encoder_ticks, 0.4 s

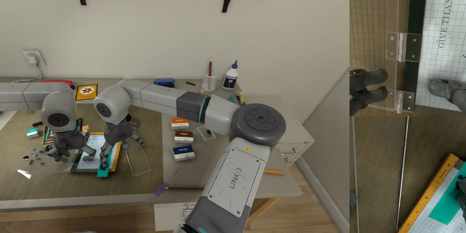R joints 129 44 -103 108 -80 84 122, 553 -123 23, 0 1 -100, -50 86 1, 126, tips 0 -76 145, 12 74 146, -12 74 147. L joints 130 25 -104 101 -80 87 -17, 534 40 14, 0 13 -99, -2 -99 -13, 45, tips 0 32 131, 12 -30 131, -12 -30 131. Torso joints 57. Camera 167 -253 574, 72 -10 -69, -7 -100 6
3517,2543,878,3272,1133,3003,3439,126,0,-76,145,12,74,146,-12,74,147,3528,2327,863,3199,1139,3042,1854,45,0,32,131,12,-30,131,-12,-30,131,57

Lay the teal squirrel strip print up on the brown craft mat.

3518,2544,878,3286,1129,3005,3451,126,0,-76,145,12,73,147,-12,73,147,3527,2326,861,3198,1138,3043,1855,47,0,34,131,12,-31,131,-12,-31,131,57
